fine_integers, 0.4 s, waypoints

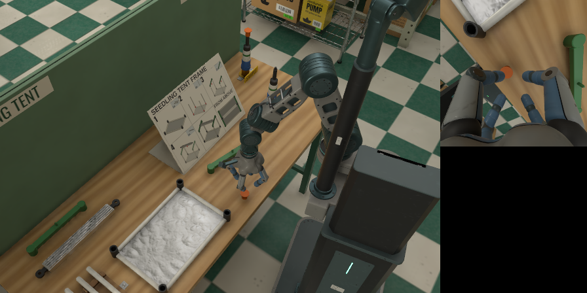R -70 426 84, 1 -1 -100, 100 1 1, 55, tips 0 -37 158, 37 0 158, 0 37 158, -37 0 158. Base. Camera -911 156 1336, 58 26 -77, 41 -91 0
-7023,42566,8373,22051,22190,-23,5462,0,-3695,15764,3663,0,15759,0,3667,15762,-3653,0,15757,0,0,0

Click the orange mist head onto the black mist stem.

-9300,42233,5728,20144,24087,25,5465,0,-3689,15767,3677,0,15757,0,3731,15775,-3688,0,15744,9,3,-1
